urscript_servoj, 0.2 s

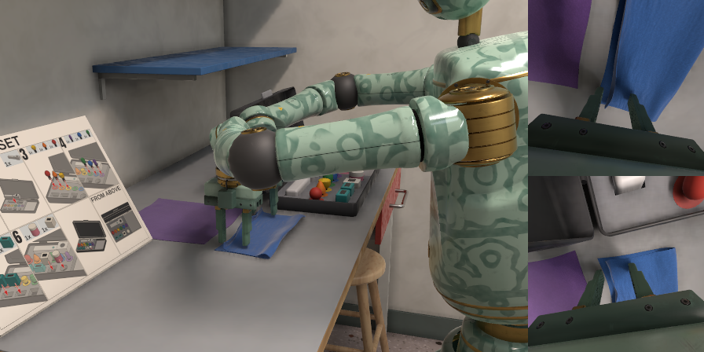R joints 98 24 -97 87 -133 107 -60, 550 -135 23, 0 -16 -99, -100 0 0, 42. L joints 94 17 -91 83 113 -103 8, 550 58 22, 0 1 -100, -100 1 0, 42. Torso joints 217. Base. Camera 136 1093 469, 31 -91 -27, -95 -31 -1
servoj([1.7075, 0.4243, -1.6977, 1.5263, -2.3226, 1.8716, -1.0494]) # right
rq_move(157) # right
servoj([1.6367, 0.3003, -1.5912, 1.4484, 1.9677, -1.7971, 0.1427]) # left
rq_move(157) # left
set_torso([0.217])
set_base([0.000, 0.000, 0.0000])

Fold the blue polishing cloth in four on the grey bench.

servoj([1.7142, 0.4050, -1.7011, 1.4779, -2.3165, 1.8671, -1.0749]) # right
rq_move(142) # right
servoj([1.6373, 0.2848, -1.5825, 1.4005, 1.9719, -1.8013, 0.1118]) # left
rq_move(142) # left
set_base([0.000, 0.000, 0.0002])
